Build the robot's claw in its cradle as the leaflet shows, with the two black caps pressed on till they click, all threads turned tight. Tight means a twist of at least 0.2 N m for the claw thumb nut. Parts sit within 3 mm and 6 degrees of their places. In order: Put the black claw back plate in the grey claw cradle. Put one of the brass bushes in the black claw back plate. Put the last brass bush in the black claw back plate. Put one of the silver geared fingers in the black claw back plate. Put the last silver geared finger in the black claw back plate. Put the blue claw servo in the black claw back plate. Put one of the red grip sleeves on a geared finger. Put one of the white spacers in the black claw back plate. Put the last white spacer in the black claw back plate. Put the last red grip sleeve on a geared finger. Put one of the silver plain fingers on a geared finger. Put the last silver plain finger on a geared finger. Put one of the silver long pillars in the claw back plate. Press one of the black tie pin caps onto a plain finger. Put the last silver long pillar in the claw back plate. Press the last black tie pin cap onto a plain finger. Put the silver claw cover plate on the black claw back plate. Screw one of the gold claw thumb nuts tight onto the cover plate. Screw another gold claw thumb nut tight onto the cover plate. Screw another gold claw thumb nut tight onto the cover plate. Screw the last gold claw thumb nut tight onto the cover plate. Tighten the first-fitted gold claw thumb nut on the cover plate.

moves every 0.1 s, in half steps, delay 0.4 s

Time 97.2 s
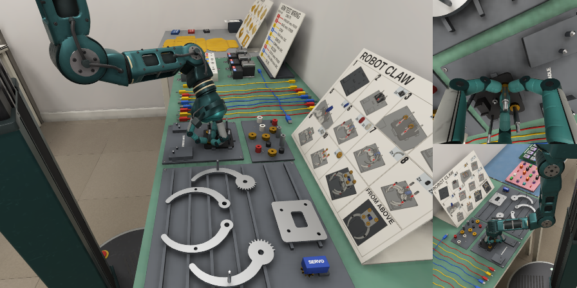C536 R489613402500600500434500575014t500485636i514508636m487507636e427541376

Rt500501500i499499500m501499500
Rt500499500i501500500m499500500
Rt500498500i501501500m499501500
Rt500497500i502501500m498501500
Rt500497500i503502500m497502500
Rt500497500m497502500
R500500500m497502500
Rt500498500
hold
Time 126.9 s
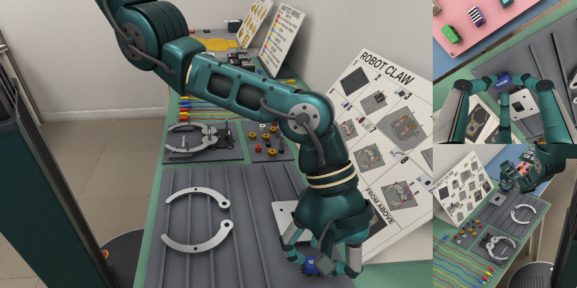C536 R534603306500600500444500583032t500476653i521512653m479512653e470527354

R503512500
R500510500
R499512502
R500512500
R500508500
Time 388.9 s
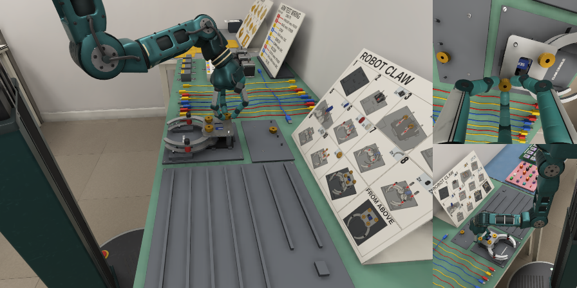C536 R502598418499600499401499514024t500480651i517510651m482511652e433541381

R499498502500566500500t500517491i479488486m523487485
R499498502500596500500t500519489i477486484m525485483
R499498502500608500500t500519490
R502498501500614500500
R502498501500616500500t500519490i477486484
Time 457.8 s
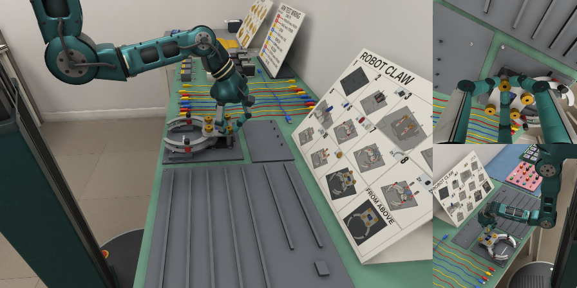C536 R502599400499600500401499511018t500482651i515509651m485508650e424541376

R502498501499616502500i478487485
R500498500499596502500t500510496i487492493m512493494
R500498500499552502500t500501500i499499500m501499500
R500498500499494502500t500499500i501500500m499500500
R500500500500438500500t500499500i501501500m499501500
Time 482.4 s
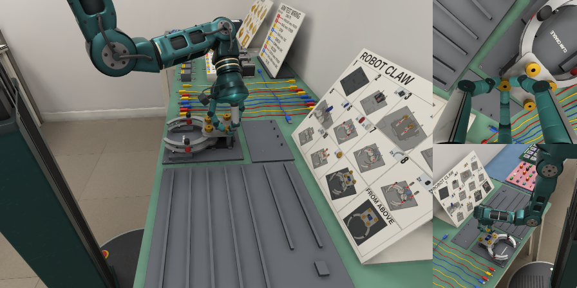C536 R502599400500600500477500597018t500483651i515509651m485509652e440540384

hold
hold
R500498497
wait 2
Rt500512494i484490490m517490490
Rt500502499i497498499m503498499
Rt500499500i501500500m499500500
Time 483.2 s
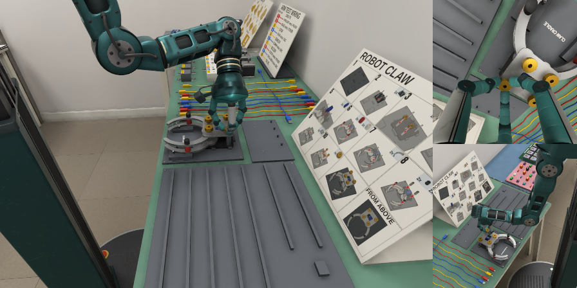C536 R502599400500600500489500599018t500483651i515509651m485509652e443540386

Rt500499500i501501500m499501500
Rt500498500i501501500
Rt500497500i502501499m499500499
Rt500498500
hold
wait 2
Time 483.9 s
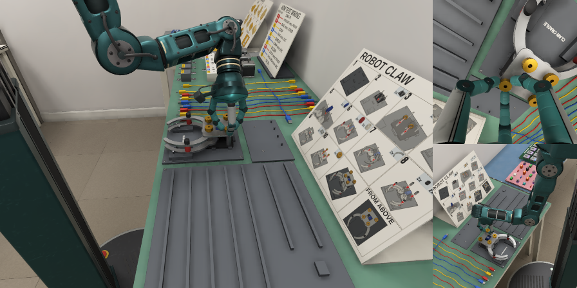C536 R502598400500600500490500599024t500480651i518510652m482510652e443540386

R500486500
R499474502
R498470503500496500500
R495476507499492502500t500499501i501501501m498501501
R490486510499482502500t500498501
R487494515500472500500t500498501i502501501
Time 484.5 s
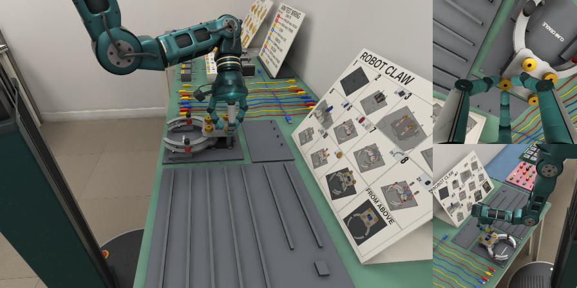C536 R503597400500600500490500600026t500479651i519511651m481511652e443540386

R482500519500466500500t500498500m499501500
R481500521500464500500
R479500519500464500500t500499500
R481500521500464500500
R481500521500464500500
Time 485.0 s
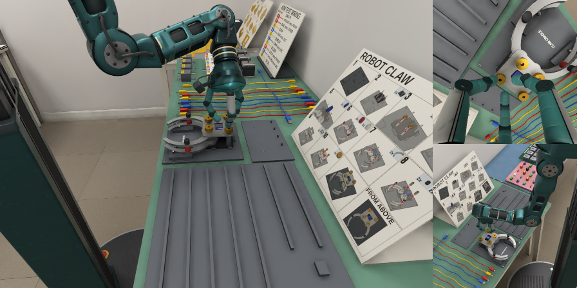C536 R500592402500600500475500597030t500477652i520512652m480512652e441540385

R481500521503464500500
R481500521503464500500
R481500521500464500500
R479500522500464500500
R481500521500464500500
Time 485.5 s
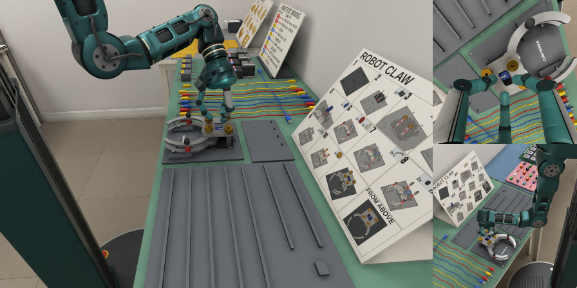C536 R495592408500600499444501583032t500476652i521512652m479512652e435541382

R483500517500468500500
R485504514502472501500
R490514510502482501500
R494524505500490500500
R498528503
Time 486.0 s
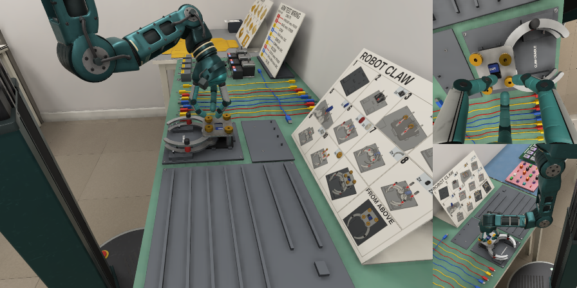C536 R490592413500600499420500561032t500476652i521512652m479512652e430541378

R500524500
R500514500
hold
hold
hold
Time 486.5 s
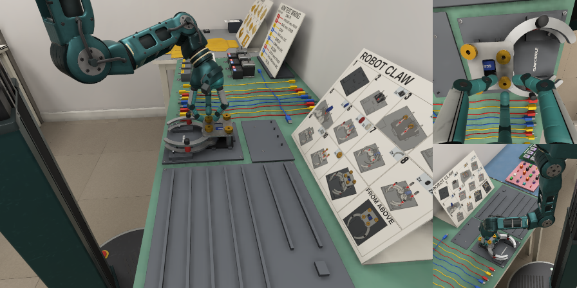C536 R488597415500600499414500550032t500476652i521512652m479512652e428541376

Rt500504500i496498500m504498500
R502500501503500500500
Rt500505500m504498500
R501500498500504500500t500504500i496498500m504498500
R501498498498522499500t500501500i499500500m501500500
R500500500500544500500t500506497i491495495m509495495
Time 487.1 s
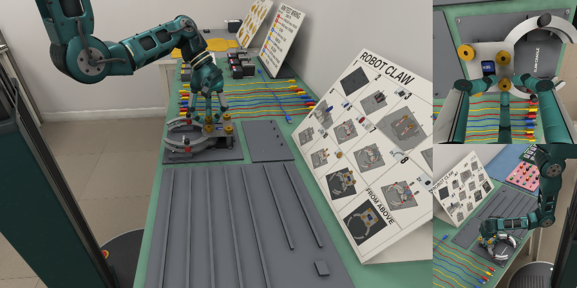C536 R488598415500600499414500551028t500478652i519511652m481511652e428541376

R500500500500556500500t500512494i484491491m517490490
R500500500500558500500t500516492i479488488m521488487
R500498500500558500500i481489489
R500498500499554502500t500516491i479488486m522488486
R500498500499534502500t500519490i476486485m524486484
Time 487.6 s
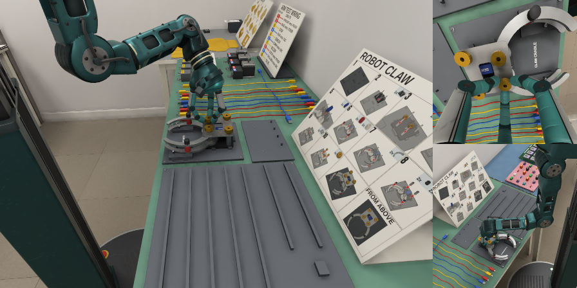C536 R488599415500600500426500568021t500482652i516509652m484509652e429541378

Rt500520489i474485483m526485482
hold
hold
Rt500511495i486492493m514492493
Rt500501500i499500500m501500500
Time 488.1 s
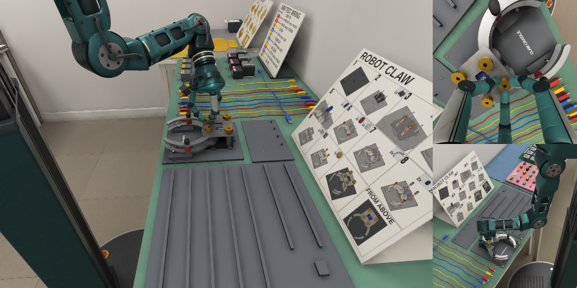C536 R488599415500600500459500591018t500483651i515509651m485509651e435541384

Rt500499500i501500500m499500500
Rt500498500i501501500m499501500
Rt500498499i501501499m499501499
Rt500498499i502501499m498501499
hold
Rt500499500
Rt500498501i501501501m498501501
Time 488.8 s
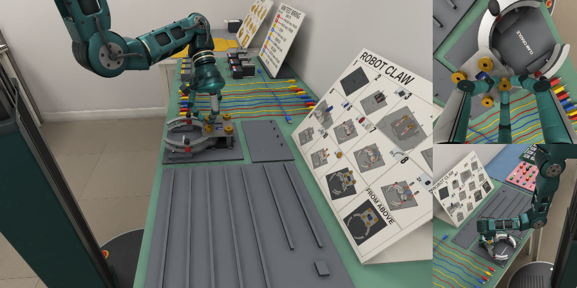C536 R488598415500600500459500591023t500480652i517510652m483510652e435541384

Ri502501501m498501501
Rt500498501m498501501
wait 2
R500500500500466500500
R500500500500432500500
R498500499500416500500
R500500497501420498500t500502500i498499500m502499500
R501500498501448498500t500505500i496498500m504498500
hold
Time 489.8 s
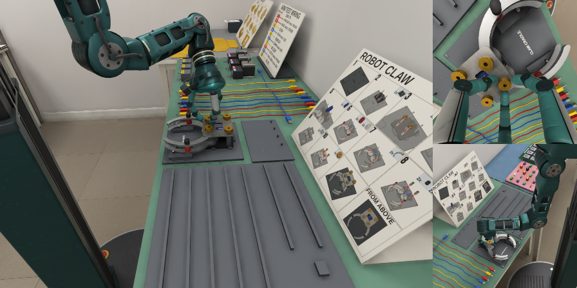C536 R488598415500600500452500588031t500476652i521512652m480512652e434541383

Rt500505500i496498500m504498500
R500502500t500504500i496498500m504498500
R500500500500508500500t500507497i490495495m510494495
R500500500500516500500t500515492i480489488m520489488
R500502500500520500500t500517491i478488486m522487486
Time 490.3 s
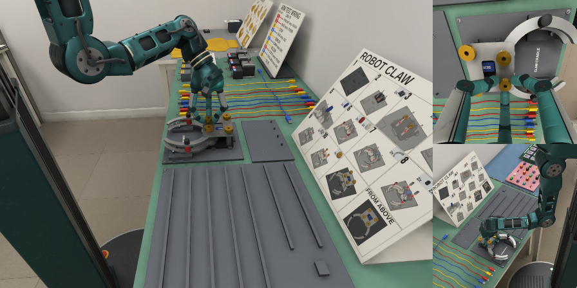C536 R488598415500600500414500550024t500480652i518510652m482510652e428541376

R500500500500520500500t500513493i483490490m518490489
R500500500500520500500t500515491i479488487m521488486
R500500500500524500500t500518490i476486484m524486484
R500500500500538500500t500520489i474485482m526485482
R499500502500554500500
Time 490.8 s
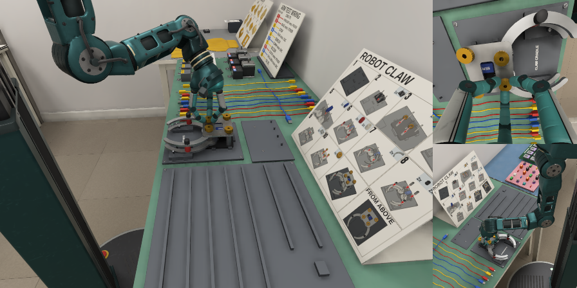C536 R488599415500600500419500558019t500483652i516509652m484509652e428541377

R499498502500560500500i473485481m527485481
R500498503500558500500i474485482
R500500500499538502500
R500500500
hold
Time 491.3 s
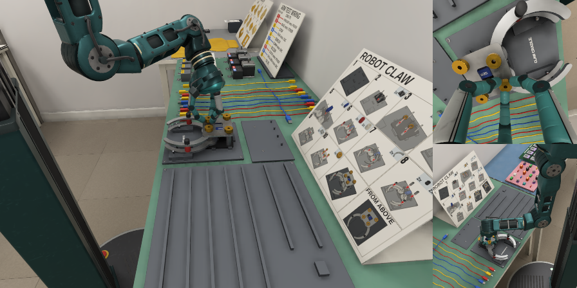C536 R488599415500600500439500579018t500484651i515509651m484509652e432541381

hold
Rt500510495i486492492m514492492
Rt500499500i499500500m501500500
Ri501500500m499500500
Rt500499500i501501500m499501500
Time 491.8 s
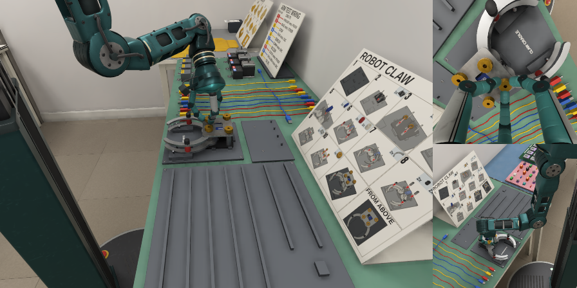C536 R488599415500600500462500593018t500484651i515509651m485509651e435541384

R500500500t500499500i501501500m499501500
Rt500498500i502501500m498501500
Rt500498499
hold
Rt500498500i501501500m498501500
Rt500497501
Ri502501500
Rt500498501
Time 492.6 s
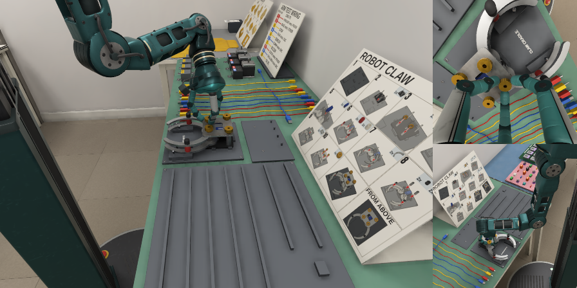C536 R488599415500600500463500593026t500479651i519511652m481511652e435541384

Rm499501500
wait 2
R500500500500464500500
R500500500500426500500
R498500499500410500500
R498498499501416498500t500503500i499499500m502499500
R500498500501446498500t500505500i497498500m503498500
Rt500505500
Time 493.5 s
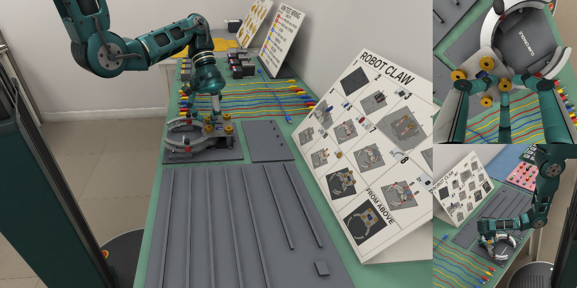C536 R488599415500600500448500585032t500476652i521512652m479512652e434541383

R502500501501496498500t500505500i497498500m503498500
R502500501501504498500t500504500i497498500m504498500
R500500500500526500500t500501500i497498501
R498500499500548500500t500501499i499500500m501500500
R500502500500558500500t500510495i489494494m511494494
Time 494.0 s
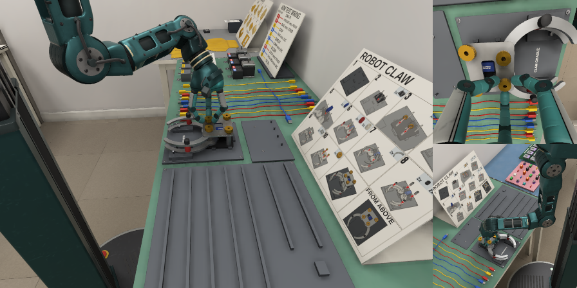C536 R488598415500600500414500550025t500481652i519511652m481511652e428541376

R500502500500560500500t500519490i479488486m521488487
R500500500500562500500i479488487m521487487
R500498503500558500500t500521488i475486483m525485483
R499498502499536502500t500523487i473485481m527484481
R500498500
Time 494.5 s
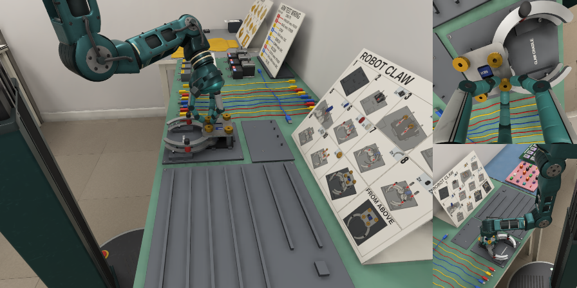C536 R488599415501600500435500576020t500483652i516509652m484509652e430541379

R500498500502502501500
hold
hold
Rt500518491i479488487m520488487
Rt500506497i493496496m507496496
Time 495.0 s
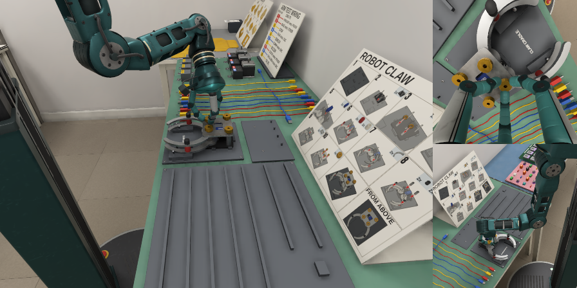C536 R488599415500600500462500593018t500484652i516509651m485509651e435541384

Rt500499500i501500500m499500500
Rt500499500
Rt500499500i501501500m499501500
Rt500498500i501501500m499501500
Rt500497500i502501500m497501500
Rt500497499
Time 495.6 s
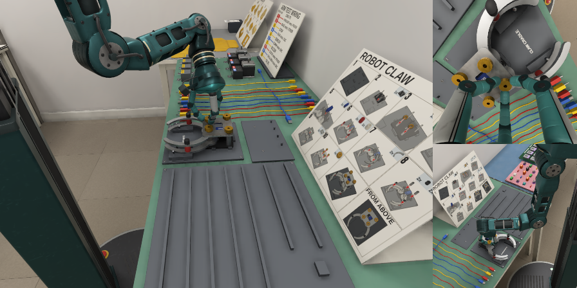C536 R488598415500600500462500593021t500482652i517510652m483510652e435541384

Rt500497500
Ri501501500m499501500
hold
Rt500499500m499501500
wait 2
Ri501500501m499500501
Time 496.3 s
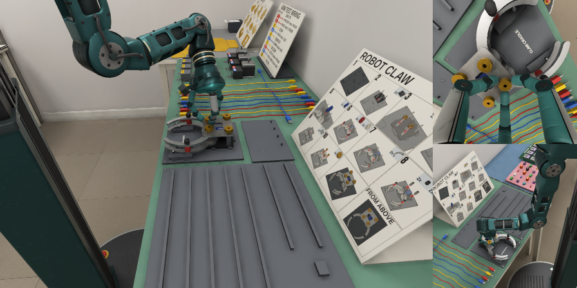C536 R488598415500600501463500593030t500477652i520512652m480512652e435541384

R500500500500494500500
R500500500500468500500
R500500500500438500500
R498500499500422500500
R498500499498426499500t500502501i497498500m503498500
R500500500498452499500t500504501i495497500m505497500
R499500502500480500500t500505500
Rt500506500i495497500m505497500
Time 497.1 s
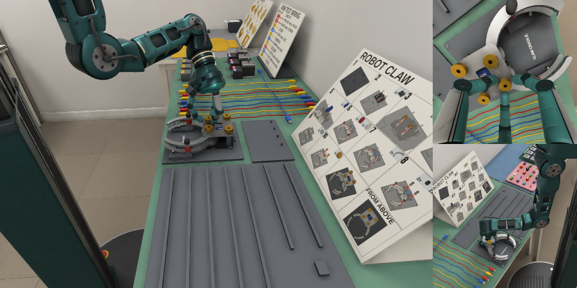C536 R488598415500600500437499578032t500476652i521512653m479512653e433541381

R500502500500504500500t500507497i491495496m509495496
R500502500500524500500t500515492i481489488m519489488
R500500500500542500500t500519489i476486483m524486483
R500500500500552500500t500516491i479488486m521488486
R500498500500556500500t500518490i477487485m523487485
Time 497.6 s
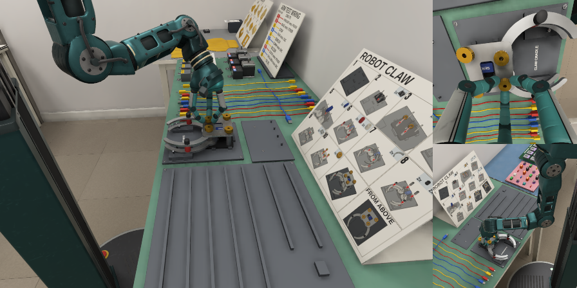C536 R488598415500600500417500556021t500481653i517510653m483510653e428541377

R502498501500556500500t500519489i476486483m525486483
R502498501500552500500t500520489i474485482m528484481
R502498501500534500500t500521488i473484480m528484480
Rt500522487i472484479m529483479
hold
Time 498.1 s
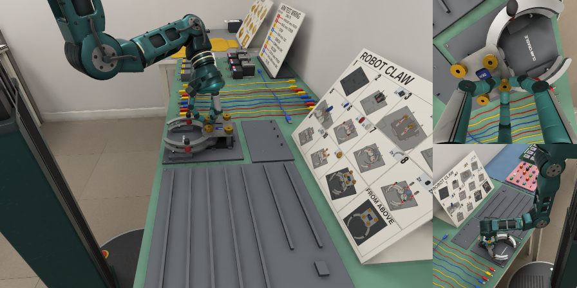C536 R488599415500600500446500584018t500483651i515509652m484509652e432541381

hold
Rt500511494i485491491m516491491
Rt500499500i499500500m501500500
Ri501500500m499500500
Rt500499500i501500500m499501500
Rt500499499i501500499m498501499
Rt500498499i501501499
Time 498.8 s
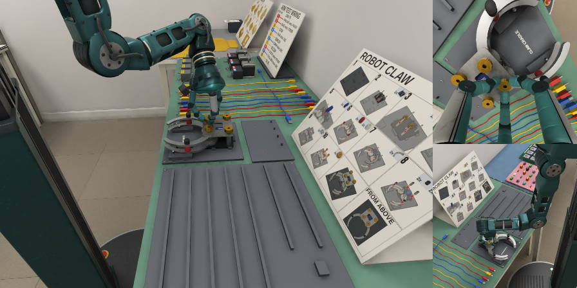C536 R488599415500600500462500593018t500483651i515509652m485509652e435541384

Rt500497500i502501499m498501500
Rt500499500
Rm498501500
Rt500499501i501501501m498501501
Rt500498501
Rt500498501i501501501
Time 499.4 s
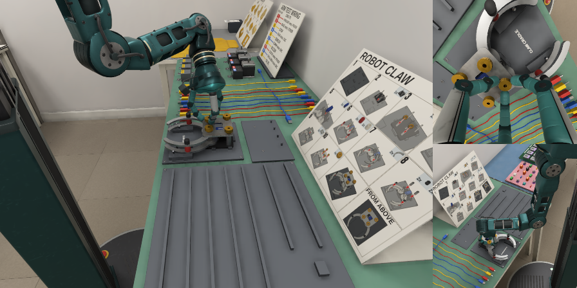C536 R488598415500600500463500593026t500478651i519511652m482511652e435541384

hold
R500500500500484500500t500499500m499500500
R500500500500454500500
R498500499500432500500
R498500499500424500500
R498500499501440498500t500505500i496497500m505497500
R500502500501470498500t500510500
R500504500500492500500t500504500i495497500
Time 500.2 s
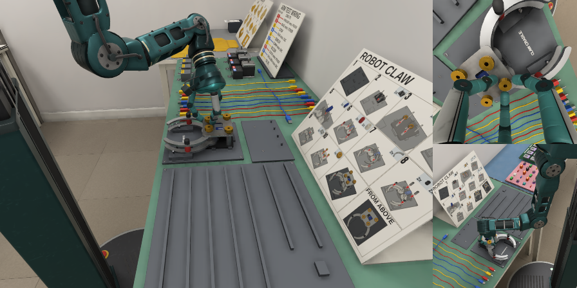C536 R488599415500600500450500586031t500476652i521512652m479512653e434541383

Rt500502500i495497500m505497500
R500502500500512500500t500501499i499499499m502499499
R500500500500532500500t500514494i485491491m516491491
R500500500500546500500t500525486i472484479m529483478
R500500500500550500500t500531480i464479470m537479469
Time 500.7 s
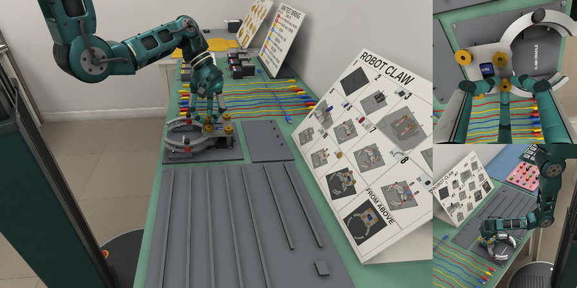C536 R488599415500600500419500559022t500482653i517510653m482510653e429541377

R500500500498552499500t500531480
R500498503498552499500t500529481m537478469
R499498502500540500500
R500498500500520500500m536479470
hold
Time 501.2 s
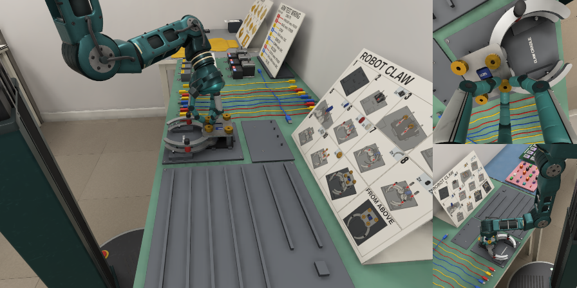C536 R488599415500600500439500579018t500484651i515509651m484509652e432541381

hold
Rt500523487i472483479m529483479
Rt500508497i489494495m511494495
Rt500499500i500500501m500500501
Rt500499500i501500500m499500500
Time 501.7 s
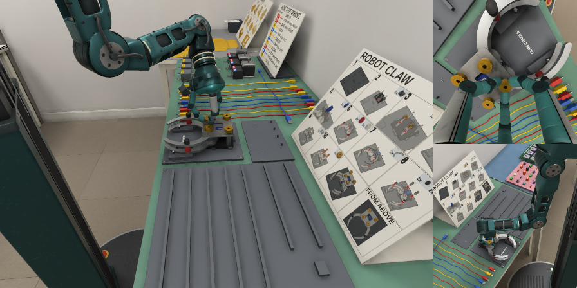C536 R488599415500600499462501592017t500484651i515509651m485509652e435541384

Rt500499499i501501499m499501499
Rt500499499i501501499m499501499
Rt500497499i503502499m497501499
hold
Rt500498500m498501500
Rt500498501i501501501
Rt500498501m499501501
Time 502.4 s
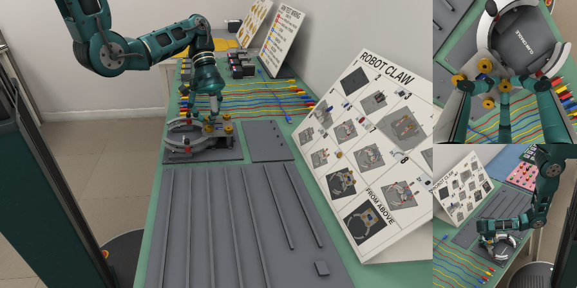C536 R488599415500600499462501593024t500481651i518510652m482510652e435541384

Rt500498501
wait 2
R499480502500492500500t500494500i505503500m495503500
R499458502500482500500t500488500i510506500m490506500
R498436506500472500500t500487500i512507500m488507500
R499428509500466500500t500491500
R499438509500468500500
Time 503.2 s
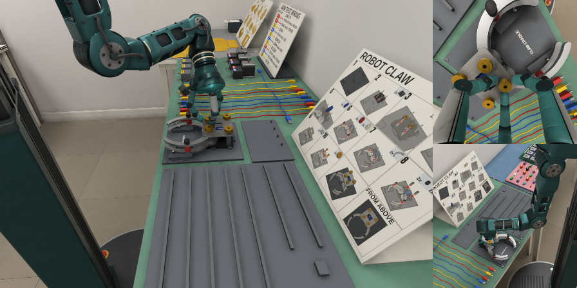C536 R488599415500600499462501593031t500476652i521512652m479512653e435541384

R499454509499474502500
R499464509499476502500
R499468509500476500500
R499476512500476500500
R497486515502478501500
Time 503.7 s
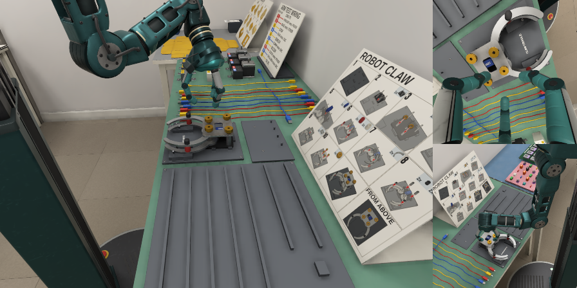C536 R488583417501600500440501580060t500462652i533519652m467519653e434541383

R497496518502478501500
R497500518500478500500
R497500518500478500500
R497500518500476500500
R497500515500474500500
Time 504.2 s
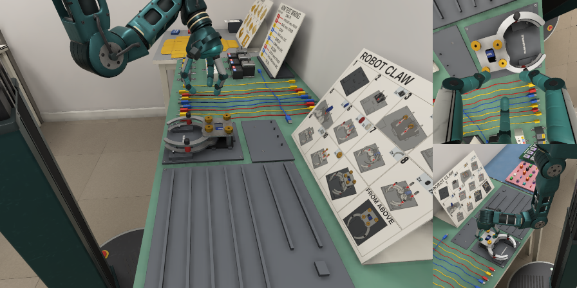C536 R487576420500600500424500565060t500462652i533519652m466519653e434541384

R497500515500472500500
R498502510503476500500
R500504507503482500500
R500502503
hold
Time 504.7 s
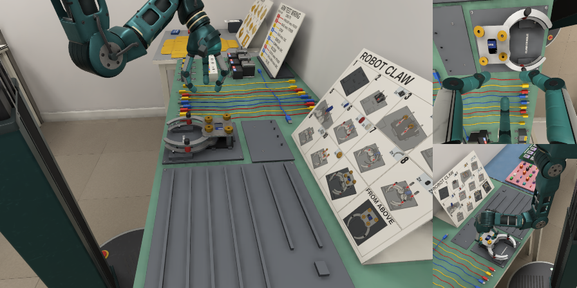C536 R486577424500600499412500547060t500462652i533519652m466519653e434541384

R500500500500500500500
hold
hold
hold
hold
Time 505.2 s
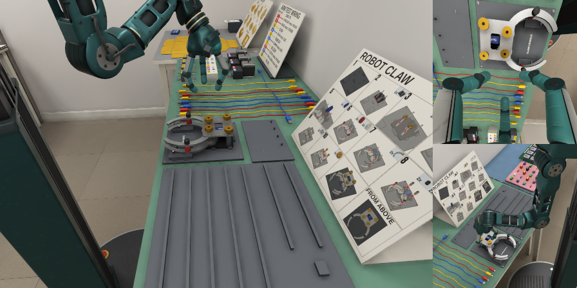C536 R486577426500600500407500537060t500462652i533519652m466519653e433541382

hold
hold
hold
hold
hold
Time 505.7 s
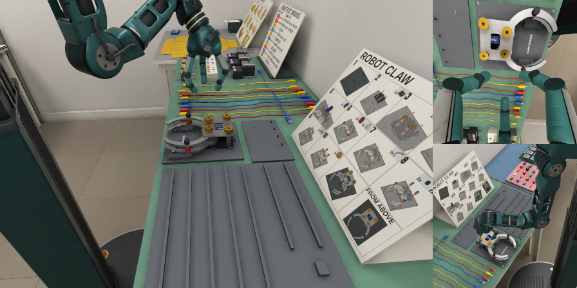C536 R486577426500600500407500537060t500462652i533519652m466519653e433541382

done
